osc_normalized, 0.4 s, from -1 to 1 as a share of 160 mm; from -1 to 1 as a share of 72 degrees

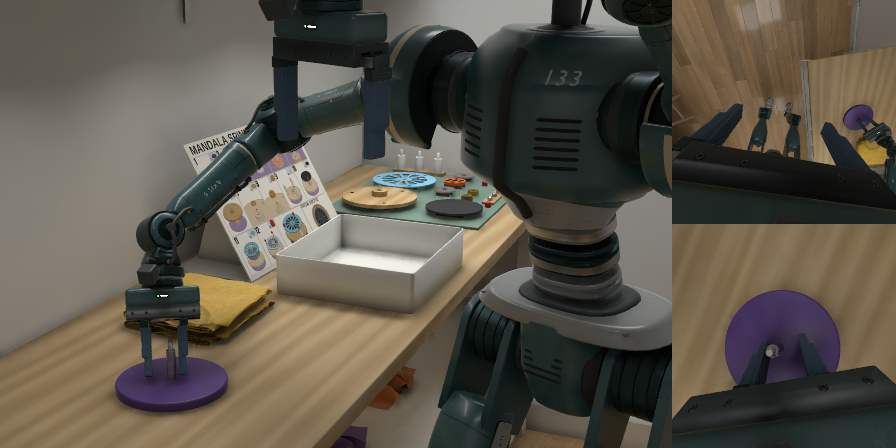R 377 -441 34, 27 38 -89, 82 -57 0, 40. L 507 51 478, 0 0 -100, 0 -100 0, 110. Base. Camera 1175 742 668, -67 -69 -28, -72 70 0

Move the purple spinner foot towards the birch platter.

[-0.020, 0.034, 0.005, 0.000, 0.000, 0.000, 0.28, 0.000, 0.000, 0.000, 0.000, 0.000, 0.000, -1.00, 0.000, 0.000, 0.000]
